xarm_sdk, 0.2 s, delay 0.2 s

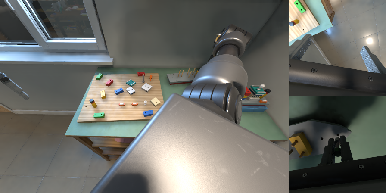R 114 -921 74, 0 0 -100, -70 -71 0, 13. L 518 57 339, 0 0 -100, 0 100 0, 110. Base. Head -52 50. Camera 98 -61 590, 39 -50 -77, -79 -62 0
right.set_servo_cartesian([114.2, -921.3, 74.0, 179.9, 0.0, -44.5])
right.set_gripper_position(99)
left.set_servo_cartesian([517.8, 57.0, 339.3, 180.0, 0.0, -180.0])
left.set_gripper_position(850)
base.move(0.0, 0.0, 0.0)
head.move(-52.0, 50.3)

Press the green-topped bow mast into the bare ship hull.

right.set_servo_cartesian([115.3, -923.3, 50.1, 179.9, -0.1, -44.5])
right.set_gripper_position(55)
left.set_servo_cartesian([517.9, 56.9, 339.4, 180.0, 0.0, -180.0])
